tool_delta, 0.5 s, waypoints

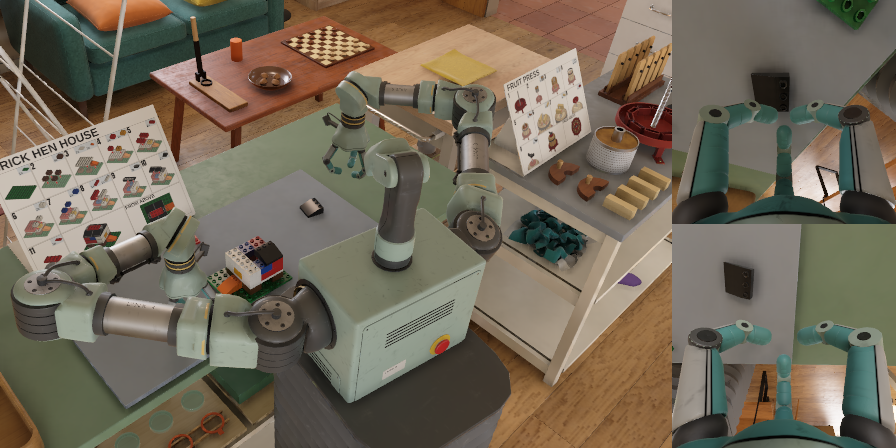R 86 996 1367, -1 100 0, 97 1 24, 32, tips 0 -24 133, 21 13 132, -21 12 133. L -259 1069 927, 0 100 0, 99 0 17, 16, tips 0 16 132, 14 -8 133, -14 -8 132. Base. Camera 1965, 4 65 76, 100 -6 0

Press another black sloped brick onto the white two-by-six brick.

R525526518499500525500t500500500i500500500m500500500 L500500500500500500501t500500500i500500500m500500500 B500500500
